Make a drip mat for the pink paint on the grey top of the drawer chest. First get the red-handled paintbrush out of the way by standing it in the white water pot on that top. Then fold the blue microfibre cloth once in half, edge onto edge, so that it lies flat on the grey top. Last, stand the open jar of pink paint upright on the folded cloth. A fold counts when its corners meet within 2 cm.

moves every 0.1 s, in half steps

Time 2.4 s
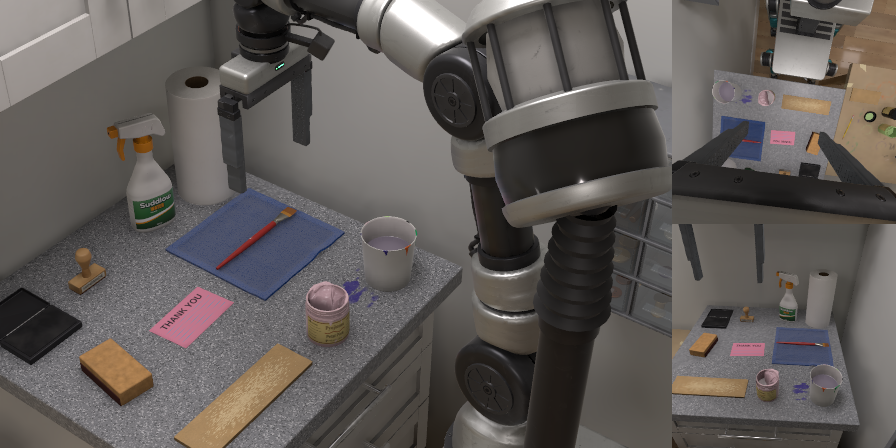C538 R471722566500600500441500419128e532653503

R500500500500500500496
R499508506499496498500
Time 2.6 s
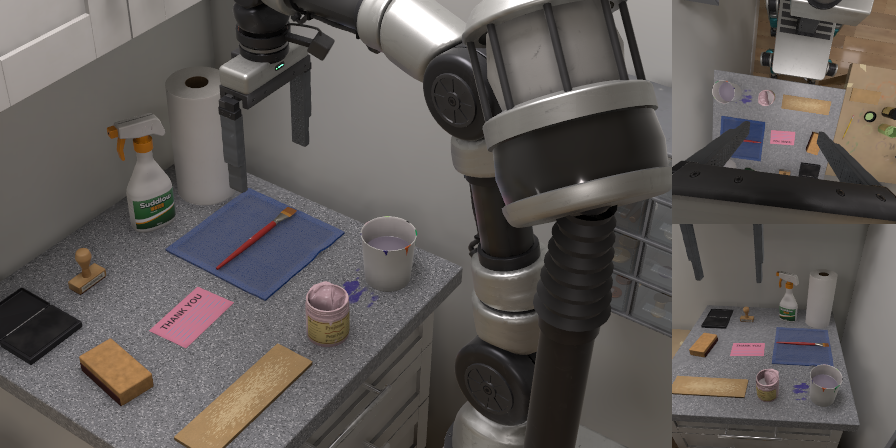C538 R471722566500600500441500419124e532653503

R495520515501488497489
R491544534502474492500
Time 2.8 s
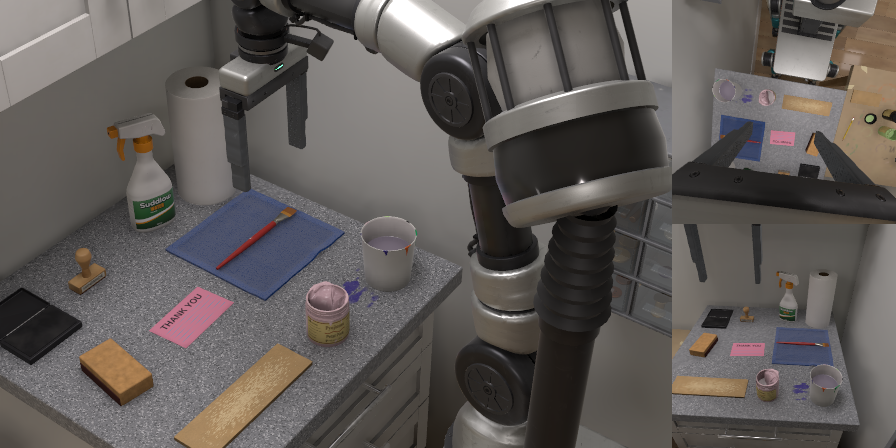C538 R470724567501600500444501417113e532653504

R485570555503458486488
R482592571503444482500
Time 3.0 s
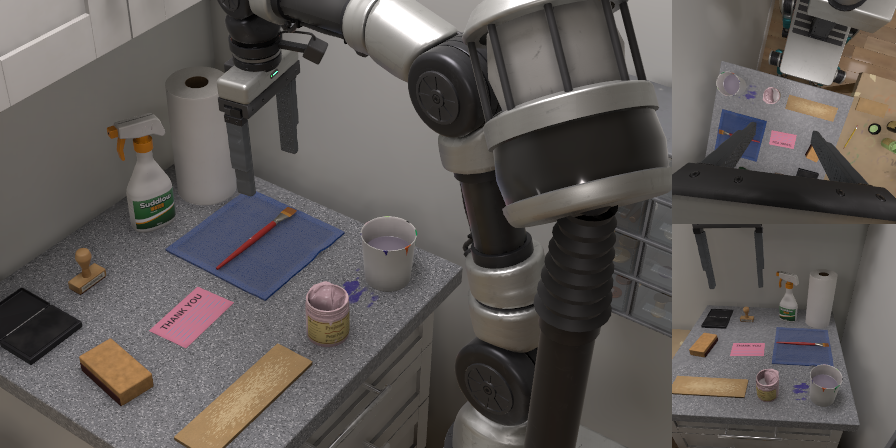C538 R469729572505600501454503411101e528654507

R479608585503436479488
R477614591503432479500
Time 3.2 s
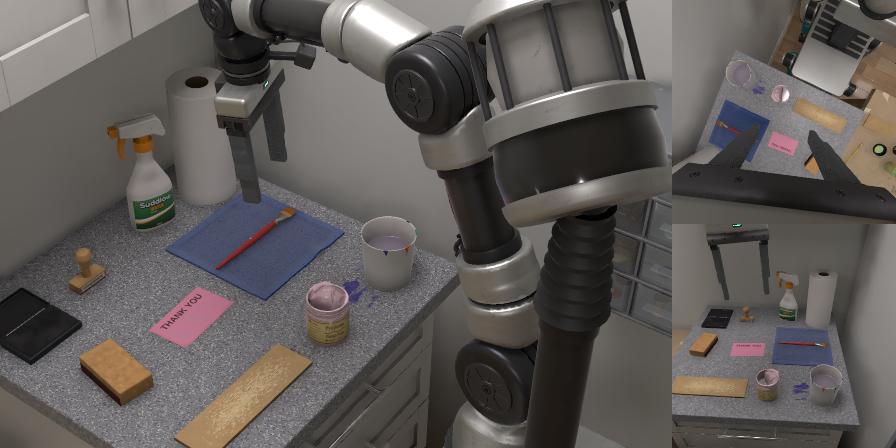C538 R468738579511599503472506404089e523657513

R476616592504430481488
R476616592504428481500
